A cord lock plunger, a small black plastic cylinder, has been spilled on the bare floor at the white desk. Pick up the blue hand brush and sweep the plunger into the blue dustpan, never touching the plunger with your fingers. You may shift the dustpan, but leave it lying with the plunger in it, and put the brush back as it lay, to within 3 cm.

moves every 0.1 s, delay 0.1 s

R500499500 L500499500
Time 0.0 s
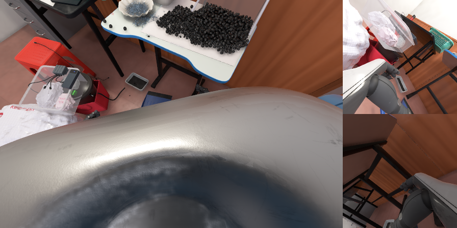C568 R537699364413511547548501588136t521485675i530648677m506649678r482650673l460647646e615646219 L383712321577513563564490424136t521515675i530352677m506351678r482350673l460353646e370631181 E486569

E505489
E518464
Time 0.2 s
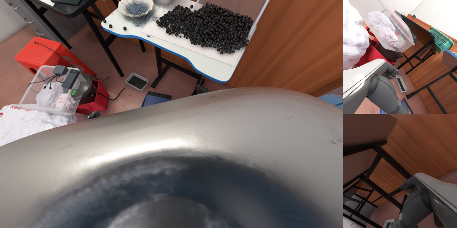C568 R538699364413511548548501588136t521485675i530648677m506649678r482650673l460647646e615646219 L384712321577513563564490424136t521515675i530352677m506351678r482350673l460353646e370632181 E486568

E534432
E546408
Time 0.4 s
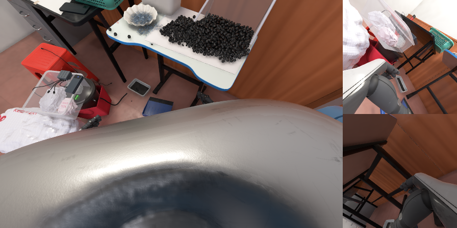C562 R545700360416511553553501585136t521485675i530648677m506649678r482650673l460647646e613647211 L388713326580513558559490420136t521515675i530352677m506351678r482350673l460353646e367633187 E489562

E549402
E540420
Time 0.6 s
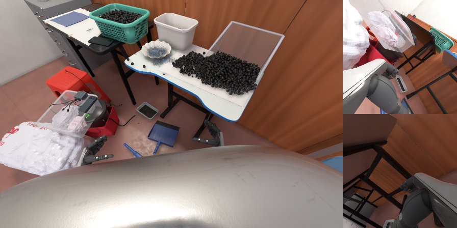C549 R558703351422511561562501579136t521485675i530648677m506649678r482650673l460647646e610650196 L399716335586513549550490414136t521515675i530352677m506351678r482350673l460353646e362636199 E495550

hold
hold
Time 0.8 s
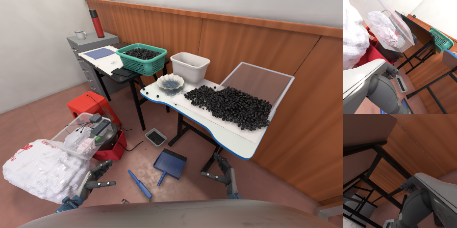C541 R566705345427511567567501574136t521485675i530648677m506649678r482650673l460647646e606652186 L406718341590513543544490411136t521515675i530352677m506351678r482350673l460353646e359638208 E499542

hold
hold
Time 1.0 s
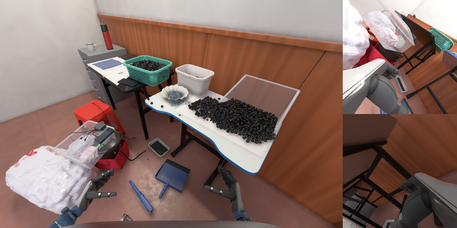C540 R567706344427511568568501573136t521485675i530648677m506649678r482650673l460647646e606653185 L408719341590513541543490410136t521515675i530352677m506351678r482350673l460353646e359638209 E500540

hold
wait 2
R490503500502497496500t500502501i500498501m500497500r500497500l500498501 L508501499501504504500t500498501i500502501m500503500r500503500l500502501
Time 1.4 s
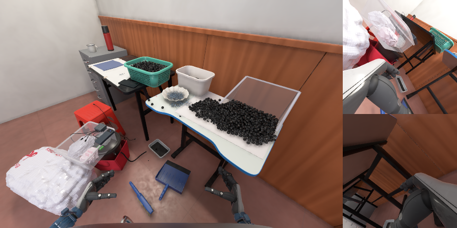C540 R568706344427511568568501573136t521485675i530648677m506649678r482650673l460647646e606653184 L408719342590513541543490410136t521515675i530352677m506351678r482350673l460353646e359638209 E500540

R477506501505494492500t500506501i500494501m500494500r500494500l500496502 L517504498503508508500t500494501i500506501m500506500r500506500l500504502
R463510503507490487500t500509501i500491501m500491500r500491500l500494503 L526507499505513513500t500491501i500509501m500509500r500509500l500506503
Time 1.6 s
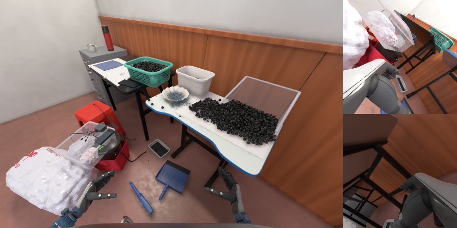C540 R565707344426513566566497575136t521486676i530646678m506647678r482648673l460645647e606654187 L410719341591516538540493408136t521514676i530354678m506353678r482352673l460354647e358638211 E500540

R453513504509487482500t500510501i500492500m500490500r500490500l500494503 L533510498505517517500t500490501i500508500m500510500r500510500l500506503
R449516504510485480500t500510500i500495498m500489500r500490500 L535513498505519519500t500490500i500505498m500511500r500510500
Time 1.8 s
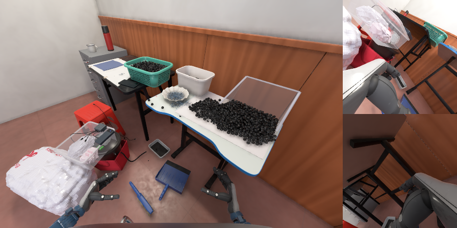C540 R556710344423517561560485579126t522493677i530639680m506641678r482642673l460642649e607656191 L416722340592524530531500405126t522507677i530361680m506359678r482358673l460358649e356638216 E500540

R449518504510485480500t500510500i500494499m500489500r500490500l500497502 L535515498506520519500t500490500i500506499m500511500r500510500l500503502
R450520504510484479500t500510500i500492500m500489500r500490500l500496502 L533516498506520519500t500490500i500508500m500511500r500510500l500504502
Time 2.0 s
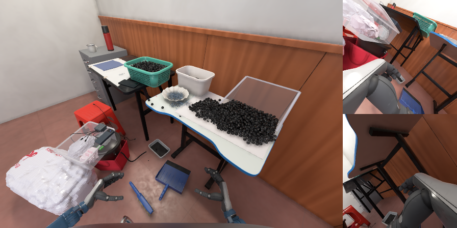C540 R545714345420524555548471583114t522499677i530635678m506634678r482635673l460639650e607659198 L424726339592536518516507402114t522501677i530365678m506366678r482365673l460361650e354637222 E500540

R450522504510484478500t500510500i500490500m500490500r500489500l501495502 L531517498506519519500t500490500i500510500m500510500r500511500l500505502
R452524504510484478500t500511500i500490500m500490500r500489500l501494503 L529518498506519519500t500489500i500510500m500510500r500511500l500506503
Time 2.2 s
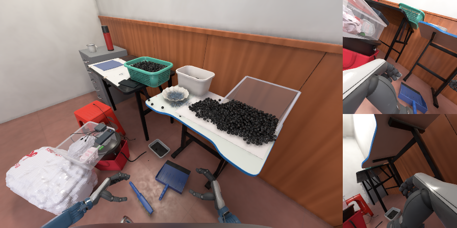C540 R534719345419533548533458585101t522505677i530629678m506627678r482628673l460636651e607661205 L431730338588547507501512401101t522494677i530371678m506373678r482372673l460364651e353636229 E500540

R453525503510483477500t500510500i500490500m500490500r500489500l500494503e503509538 L529519498506519520500t500490500i500510500m500510500r500511500l500506503
R456526503511483477500t500510500i500490500m500489500r500490500l500493503 L527520499506519520500t500490500i500510500m500511500r500510500l501508503
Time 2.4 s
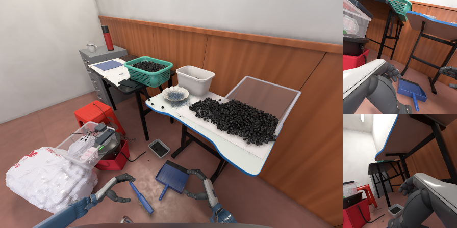C540 R523725346420542542516448584088t522512677i530623678m506621678r482621673l461633653e607663213 L437735337582558497485516402088t522488677i530377678m506380678r482379673l460367653e352636237 E500540

R458527503511483477500t500509500i500489500m500489500r500490500l500492502 L525521499506519519500t500491500i500511500m500505500r500505500l501509502e497494541
R461528503511483477500t500509500i500490500m500495500r500495500l500491501 L523521499506520519500t500498500i500505500m500505500r500505500l500509500e499494544
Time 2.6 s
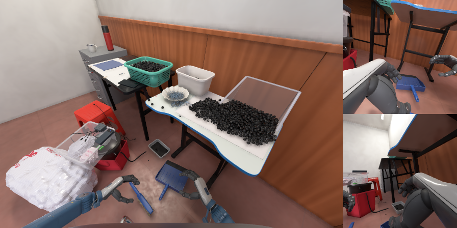C540 R514731346423552536496439579075t522518677i530616678m506613678r482614673l461628655e607665221 L442741336572569489470517406075t522482677i530384678m506386678r482386673l461374655e351635245 E500540

R464528503510483477500t500502500i500495500m500496500r500495500l500491500 L521522499506520520500t500498500i500505500m500504500r500504500l499507499e500492546
R468529502510483477500t500502500i500497500 L518523500506519520500t500498500l499505498e503493545
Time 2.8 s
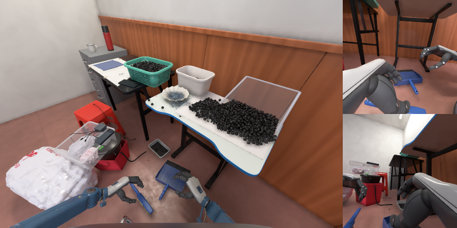C540 R506738346429562532477435573064t521524677i530609678m506610678r482610673l461620657e607666229 L446747335560578483454516412070t522479677i530388678m506388678r482388673l462381656e351634254 E500540

R471530502511483477500i500498500m500499500r500498500l500494499 L516522500506518518500t500497500l499501499e506495542
R476531502511483477500t500512498i500492499m500497499l500494499 L512518500506515515500t500494499i500504499m500502499l500503500e507495537
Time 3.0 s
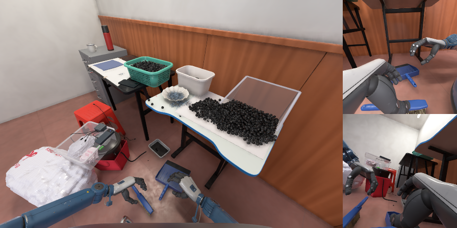C540 R500745346436571529457436563063t522524677i530608678m506608678r482608673l461616655e607666239 L449753335546586479441512420066t522478677i530391678m506391678r482390673l461384655e353633263 E500540

R479530501511484478500t500501500i500499500m500499500l500501500 L508512500504511511500t499500500i500501500m499500500l500502500e505494531
R485524501509487481500t500499500l500498500 L504505500502506506500t499500500i500499500m500499500l500503500
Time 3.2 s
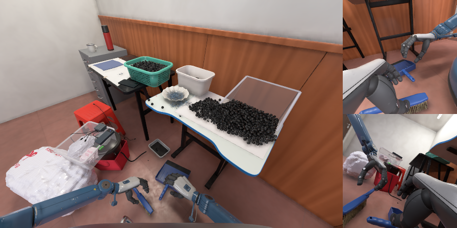C540 R495752347445579529440439552054t522530676i530604678m506607677r482608673l461612655e607666247 L451757334535591478432509427061t522475676i530393678m506392677r482390673l461385655e354632269 E500540

R490517500506491486500l500498500 Lt500501500
R497508501503495493500 L500499499
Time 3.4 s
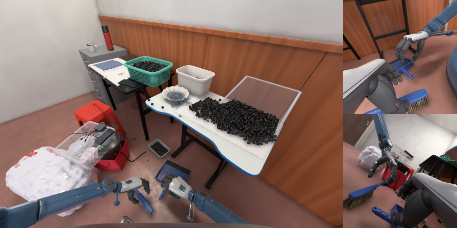C540 R492758347453583529428445543059t521527676i530606678m506607678r482608673l461612655e607665253 L451758334531592478429507430064t521476677i530391678m506391678r482390673l461387655e354631271 E500540

hold
hold
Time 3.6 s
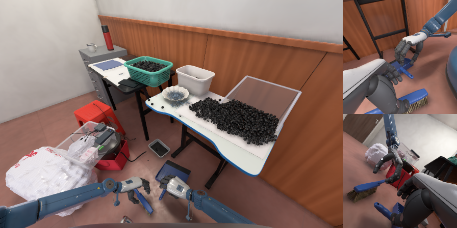C540 R492760347456585529425447539060t521526676i530607678m506607678r482608673l461611655e608664255 L451758334531592478429507430064t521476676i530391678m506390678r482390673l461387655e354631271 E500540

hold
hold
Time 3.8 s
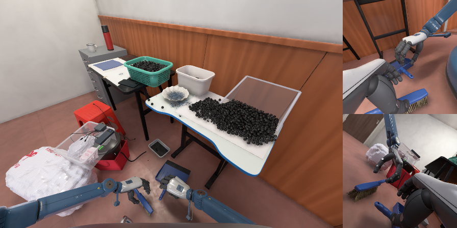C540 R492759347455585529425447540060t521526676i530607678m506607678r482608673l461611655e608664255 L451758334531592478429507430064t521476676i530391678m506390678r482390673l461387655e354631271 E500540

hold
L500498500
hold
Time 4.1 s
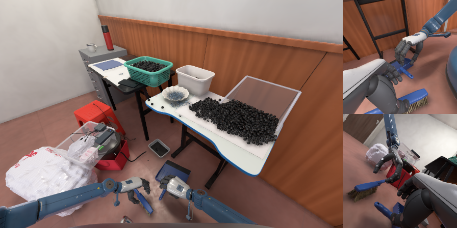C540 R492759347455585529425447540060t521526676i530607678m506607678r482608673l461611655e608664255 L451758334532592478429507430064t521476676i530391678m506390678r482390673l461387655e354631271 E500540

L500498500
hold
R500498500
hold
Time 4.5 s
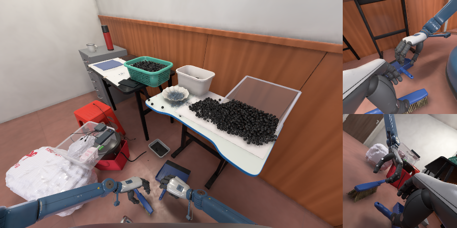C540 R492759347455585529425447540060t521526676i530607678m506607678r482608673l461611655e608664255 L451758334531592478429507430064t521476676i530391678m506390678r482390673l461387655e354631271 E500540

R499505499t500501500i500499500r500498500l500498500 L501503498t500497500i500503500m500503500r500503500l500504500
R496518497t500506500i500497500m500498500 L502510496i500502500m500501500r500504500
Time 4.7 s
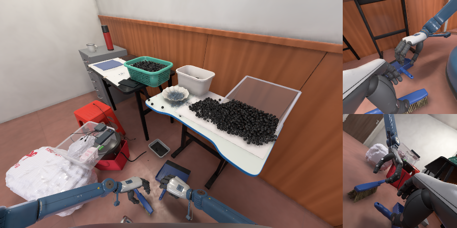C540 R492759347455585529425447540060t521526676i530607678m506607678r482608673l461611655e607665255 L451758335531592478429507430064t521476676i530391678m506390678r482390673l461387655e354631271 E500540

R493529498t500501500i500499500m500499500r500499500l500499500 L502518494t501486498i500507499m500503499
R492534500t500504500i500497500m500498500r500499500 L502522494501499501500t500499500i500502500m500502500
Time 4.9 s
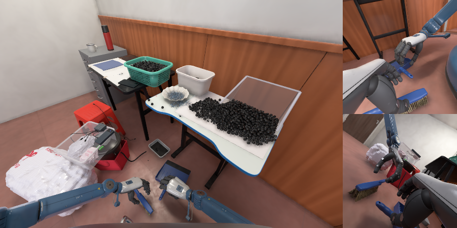C540 R491764346455584529425447540055t521529676i530605678m506606678r482606673l461609655e601667254 L452761334531592478429507430059t521473676i530393678m506392678r482393673l461391655e356634269 E500540

R492530502500500499500t500499500i500501500 L502523496t500495500i500503500m500502500
R494521502t500499500 L501524498t499505501i500499501m500501501
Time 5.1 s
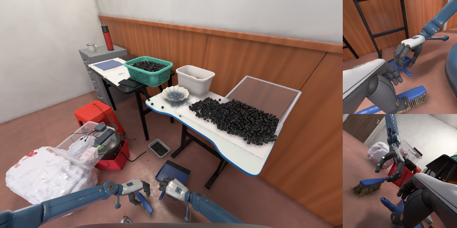C540 R489772347455584529425446539054t522529676i530604678m506605678r482606673l461609655e593669255 L452766332531592478430507429052t522468676i530396678m506394677r482394673l461391655e359638268 E500540

R496510502 L500520500500500500500
R499503501m500501500 L500514499
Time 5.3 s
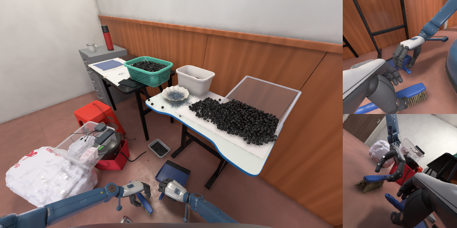C540 R488775347455584529425447539055t521528676i530605678m506605678r482606673l461609655e590670256 L452771332531592478430507429053t521469676i530396678m506394678r482394673l461391655e363642266 E500540

L500507500t500502500
hold
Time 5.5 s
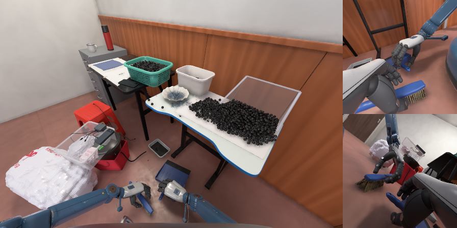C540 R488776348455585529425447539056t521528676i530605678m506605678r482606673l461609655e590670256 L452774332532592478430507429055t521471676i530395678m506394678r482394673l461391655e365643266 E500540

hold
hold
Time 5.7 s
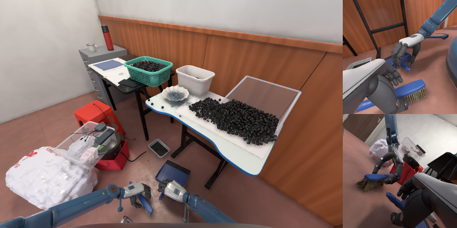C540 R488776348456585529425447539056t521528676i530605678m506606678r482606673l461609655e590670256 L452774332531592478430507429056t521472676i530395678m506394678r482394673l461391655e365643266 E500540

Rt500503500i500496500m500497500r500496500l500496500 Lt500497500i500505500m500504500r500504500l500504500
Rt500504500i500495500m500495500r500495500l500495500 Lt500495500i500506500m500505500r500505500l500506500
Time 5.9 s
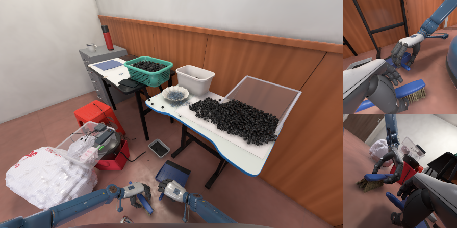C540 R488776348456585529425447539056t521528676i530605678m506606678r482606673l461609655e590670256 L452774332531592478430507429056t521472676i530395678m506395678r482394673l461391655e364643266 E500540

Rt500504500i500495500m500495500r500495500l500495500 Li500506500m500505500r500505500l500506500
Rt500504500i500495500m500495500r500495500l500495500 Lt500496500i500506500m500505500r500505500l500506500
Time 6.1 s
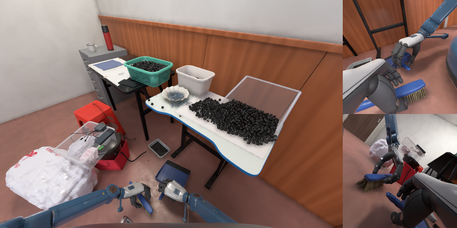C540 R488776348456585529425447539049t521531676i530601678m506602678r482602673l461605655e590670256 L452774332531592478430507429048t521469676i530400678m506399678r482398673l461396655e364643266 E500540

Rt500504500i500495500m500495500r500495500l500495500 Lt500497500i500506500m500505500r500505500l500505500
Rt500504500i500495500m500495500r500495500l500495500 Lt500497500i500506500m500505500r500505500l500505500
